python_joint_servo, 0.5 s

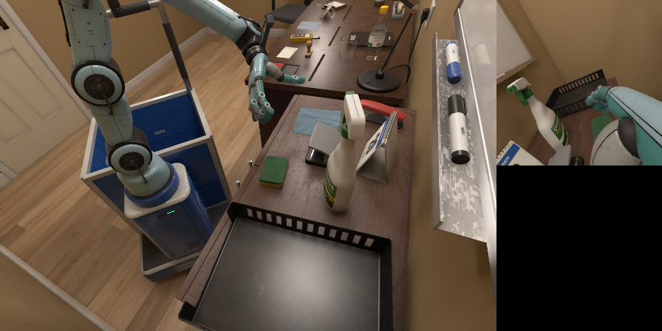R joints -99 10 3 119 -64 85 -157, 418 504 960, 71 51 -49, 59 -81 2, 114, tips 18 -36 132, 25 146 132, 5 147 134, -15 148 129, -35 144 105. Camera 943 253 1336, -66 13 -74, 33 94 -13
arm.servo_j([-1.721, 0.166, 0.049, 2.077, -1.123, 1.480, -2.736])
arm.gripper.move(0.114)
arm.move_thumb(0.018, -0.036, 0.132)
arm.move_index(0.025, 0.146, 0.132)
arm.move_middle(0.005, 0.147, 0.134)
arm.move_ring(-0.015, 0.148, 0.129)
arm.move_little(-0.035, 0.144, 0.105)

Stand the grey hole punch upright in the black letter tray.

arm.servo_j([-1.616, 0.209, 0.087, 2.094, -1.291, 1.306, -2.865])
arm.move_index(0.025, 0.147, 0.132)
arm.move_ring(-0.015, 0.149, 0.128)
arm.move_little(-0.034, 0.144, 0.105)
